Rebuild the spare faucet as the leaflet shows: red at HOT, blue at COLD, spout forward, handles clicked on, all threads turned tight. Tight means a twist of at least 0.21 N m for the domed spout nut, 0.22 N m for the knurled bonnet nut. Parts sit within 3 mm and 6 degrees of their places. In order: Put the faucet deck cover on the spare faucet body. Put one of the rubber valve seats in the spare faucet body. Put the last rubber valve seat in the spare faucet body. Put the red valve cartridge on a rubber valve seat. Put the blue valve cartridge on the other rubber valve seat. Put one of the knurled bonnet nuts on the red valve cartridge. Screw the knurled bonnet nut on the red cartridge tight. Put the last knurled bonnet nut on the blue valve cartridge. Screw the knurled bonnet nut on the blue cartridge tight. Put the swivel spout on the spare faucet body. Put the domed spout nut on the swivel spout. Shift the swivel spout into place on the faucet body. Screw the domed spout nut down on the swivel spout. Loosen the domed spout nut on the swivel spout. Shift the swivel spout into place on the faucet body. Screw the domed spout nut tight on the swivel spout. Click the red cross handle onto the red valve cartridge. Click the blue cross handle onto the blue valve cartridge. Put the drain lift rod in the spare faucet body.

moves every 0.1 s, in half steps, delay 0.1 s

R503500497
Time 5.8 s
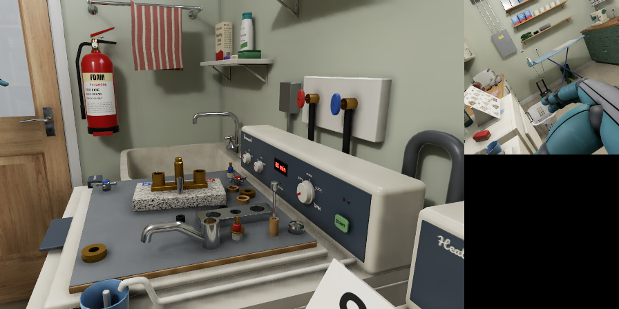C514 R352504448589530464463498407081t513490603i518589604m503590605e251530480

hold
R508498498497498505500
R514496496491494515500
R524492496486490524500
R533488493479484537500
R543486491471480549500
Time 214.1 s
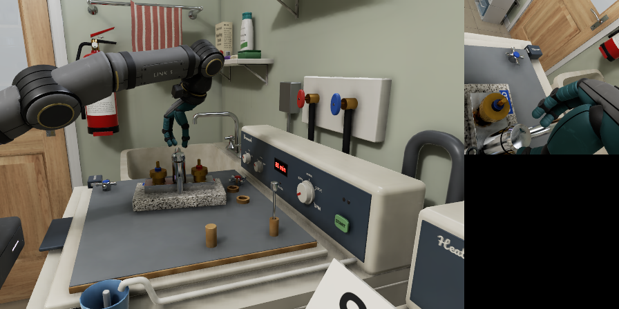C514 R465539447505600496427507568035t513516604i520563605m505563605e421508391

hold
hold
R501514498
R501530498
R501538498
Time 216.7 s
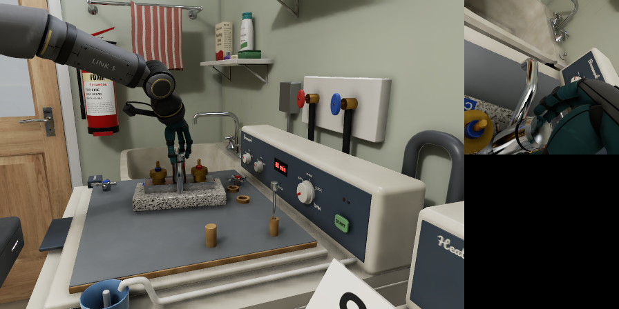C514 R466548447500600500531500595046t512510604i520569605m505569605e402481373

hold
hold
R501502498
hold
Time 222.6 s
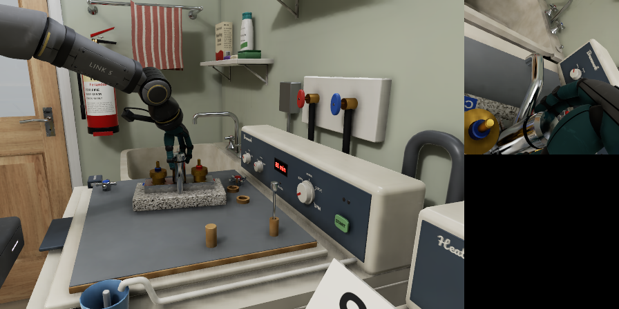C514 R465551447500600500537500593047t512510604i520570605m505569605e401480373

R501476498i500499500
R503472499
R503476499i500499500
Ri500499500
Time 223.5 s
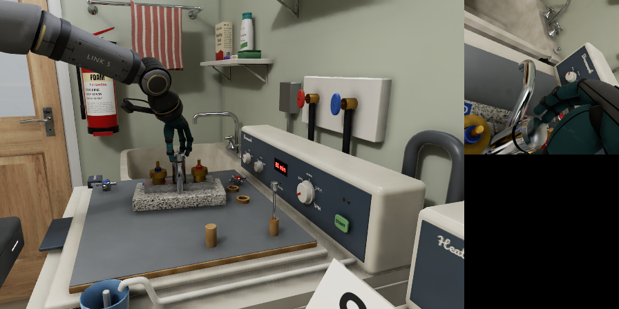C514 R465546447500600500537500593047t512510604i520569605m505569605e400480373

R501500498500498500500t500505500i500495500m500495500
R501500498500494500500t500505500i500495500m500495500
R501500498500486500500i500499500m500499500
R500500500497474501500t501508499i499496500m500497499
R502500501493442502500t500501500i500499500m500499500
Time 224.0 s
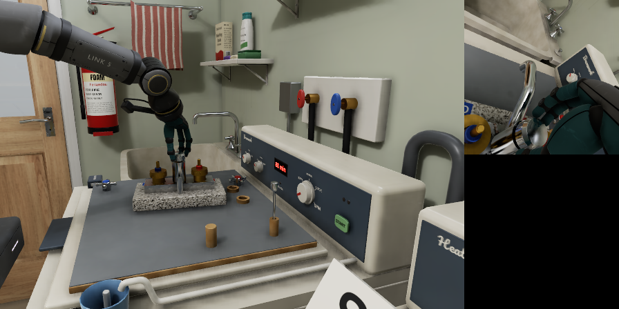C514 R465546447500600500535500594037t513514604i520564605m505564605e400480373

R502500501491408501500t500506500i500496500m500496500
R502498501491382501500t500498500i500501500m500500501
R503500499492372499500t500498500i500501500
R501500498494366500500t499497500
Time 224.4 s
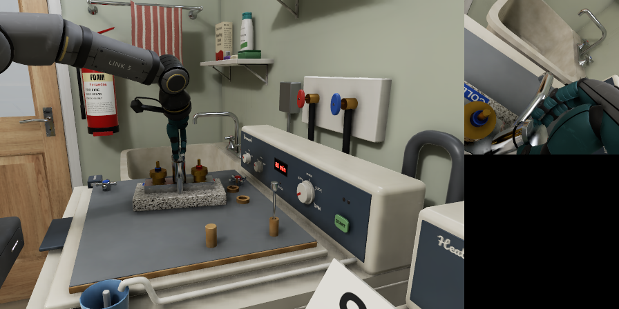C514 R465546447501600496494504600032t513517604i520562605m505562605e410487374

R499502497496372499500m500501500
R499504496497406501500t500499500
R498504495t500501500
Rt500501500
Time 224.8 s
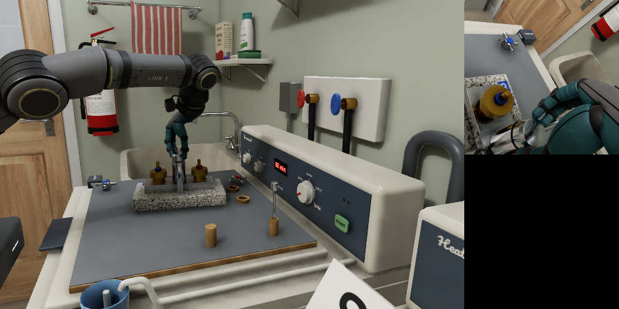C514 R466546447505600495433507574036t513515604i520563605m505563605e421504385

hold
hold
R500500500500498500500
hold
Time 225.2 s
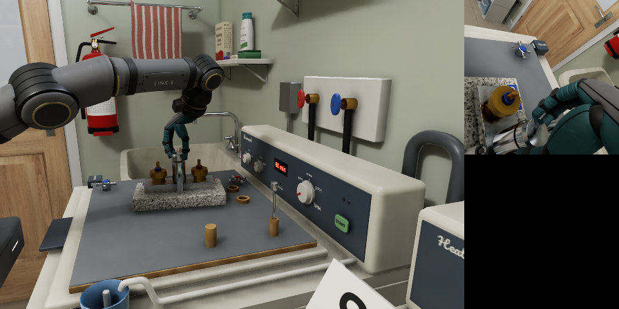C514 R465546447505600495427507567035t513516604i520563605m505563605e422507388

hold
R501498498
Rt500502500i500498500m500497500
R501498498500502500500t500505500i500495500m500495500
R501498498500504500500m500495500
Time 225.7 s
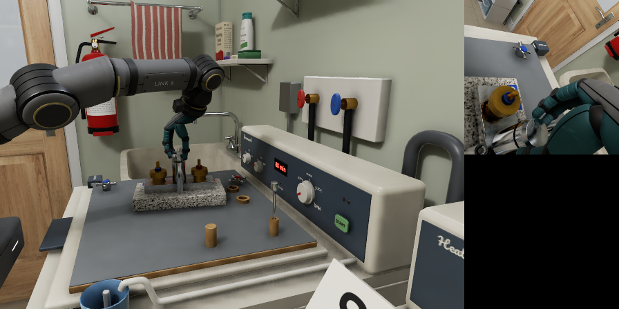C514 R465546447505600495426507567034t513516604i520563605m505563605e422507388

R501498498500506500500t500504500i500495500m500495500
R501498498500508500500t500499500i501500500m500499500
R501498498500514500500t500506499i500498500m500497499
R501498498500528500500t501512497i499495498m500494497
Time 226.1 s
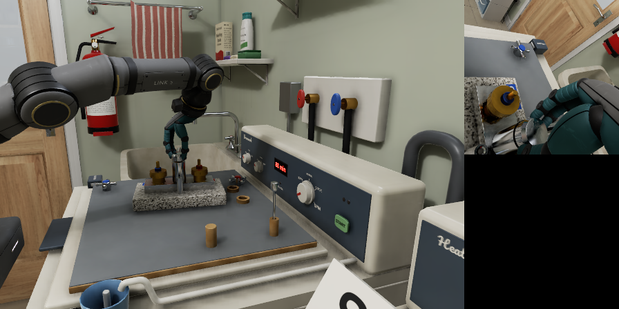C514 R465546447505600495428507569028t513518605i520559605m505559606e422506387

R501498498500560500500t502517496i499492498m500492497
R500498500500596500500
R501498498501622498500i499492499m500492498
R501498498501634498500
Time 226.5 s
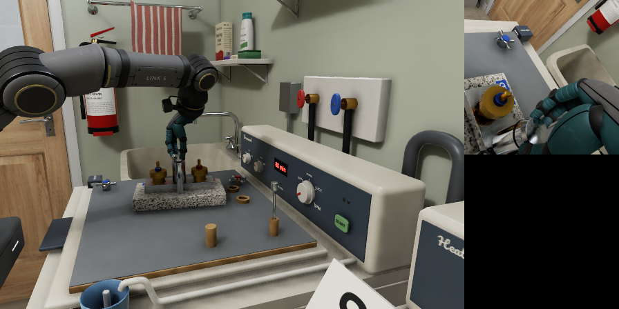C514 R465546447504600493449507585025t513520604i521558605m505558605e419499380

R501500498501638498500t502516496
R501500498502640501500i498493498
R501500496503640499500
R501500496503640499500
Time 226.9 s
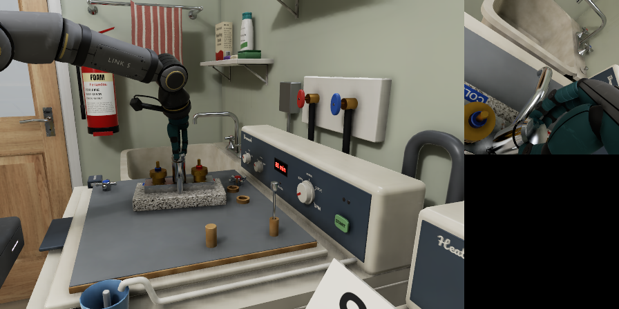C514 R465546447499600492520508598025t512520604i521557605m506557605e405483375

R501498496501640498500
R501498498501640498500
R501498498501640498500
R501498498501642498500
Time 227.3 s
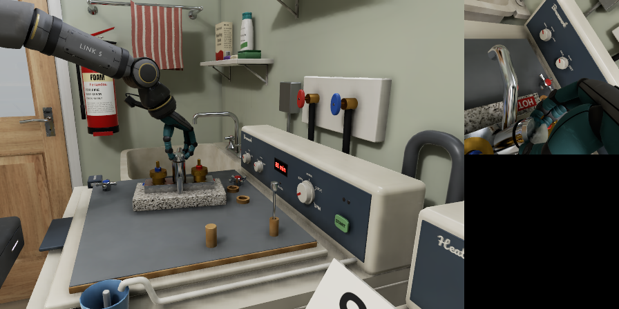C514 R465547447493600495582509557025t512521604i520558605m505558605e392477382

R503498499499642497500
R503498499497642497500
R503498499495642496500
R501498498495642496500
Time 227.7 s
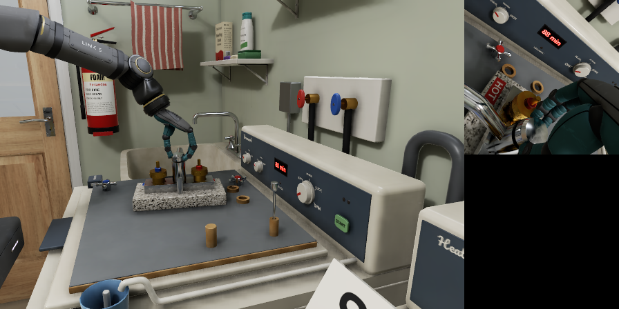C514 R465547447491600502598509484025t512520604i520558605m505558605e390479392

R501498498497642497500
R500498500496634499500
R500498500496598499500
Rt505517495
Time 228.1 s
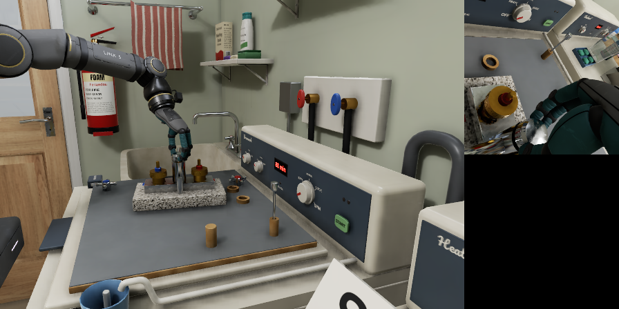C514 R465547447496600507560508420025t511520604i520557605m505557605e396490406

R498498499498524499500
hold
hold
hold
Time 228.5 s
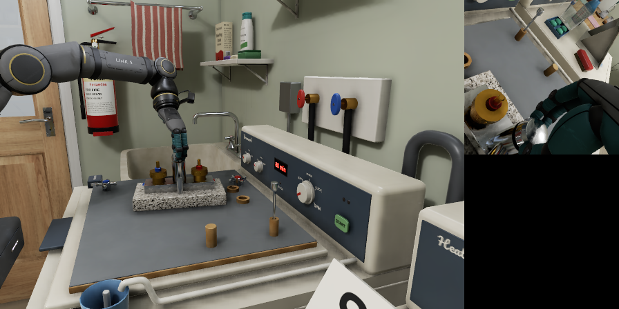C514 R465547447498600507539507408025t512520604i520558605m505557605e400496410

R503498499499498502500t503512497i499495499m500495498
R503498499499494502500t501504499i500498499m500498499
R503498499499486502500t500499500i500501500m500501500
R503498499500472500500t500499500i500501500m500501500
